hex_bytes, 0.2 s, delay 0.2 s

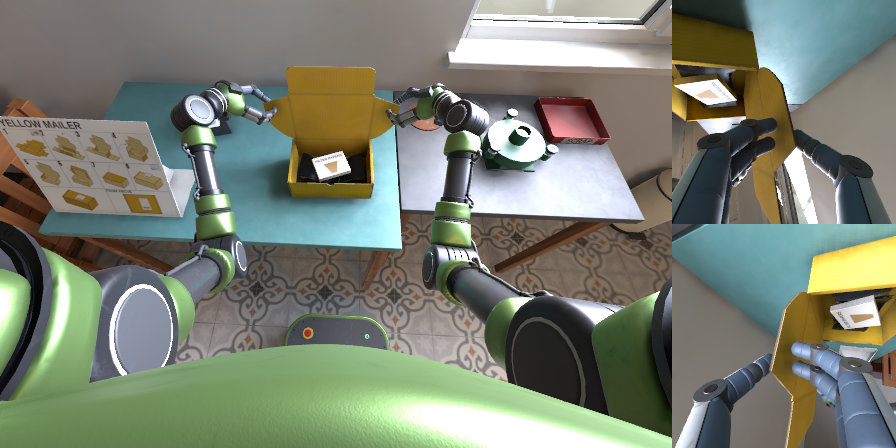R 170 561 637, -69 58 44, -34 27 -90, 15, tips 0 -16 143, 12 17 145, -12 16 145. L -197 560 647, 71 58 41, -30 -28 91, 14, tips 0 15 143, 12 -16 145, -12 -16 145. Base. Camera 1560, 0 90 43, 100 0 0

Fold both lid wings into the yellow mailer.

800800800800800800D0F800800800800800800800800800800800800800800800D15800800800800800800800800800800800800
